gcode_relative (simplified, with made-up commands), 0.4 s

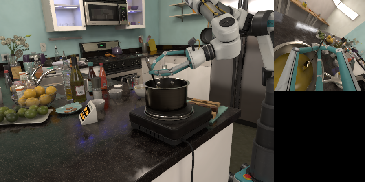R 721 -113 227, 77 -57 -29, -55 -82 17, 0, tips 0 -8 198, 3 2 198, -3 2 199. Base. Camera 1134 529 371, -45 -85 -28, -87 48 -5

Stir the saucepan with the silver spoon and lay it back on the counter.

G91 G1 X-0.7 Y33.5 Z-5.9 A10.8 B1.3 C0.6 S41.3
